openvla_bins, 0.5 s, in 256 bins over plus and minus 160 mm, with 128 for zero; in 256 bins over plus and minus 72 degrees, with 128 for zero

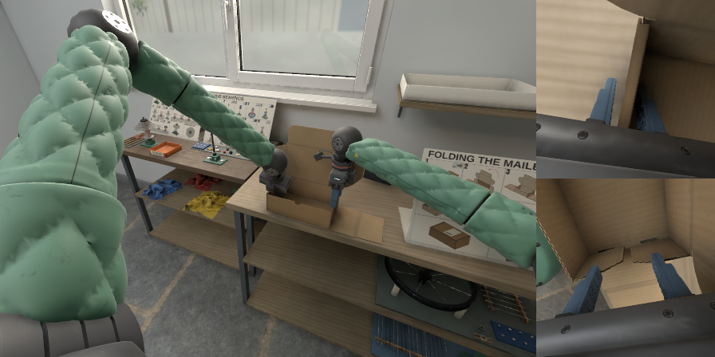R 232 66 806, 0 85 52, 45 -47 76, 63. L 31 57 940, 5 53 84, 88 37 -29, 25. Base. Camera 1326, 0 -85 -52

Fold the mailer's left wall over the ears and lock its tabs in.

128 128 128 128 128 128 147 128 133 131 128 128 128 42 128 128 128
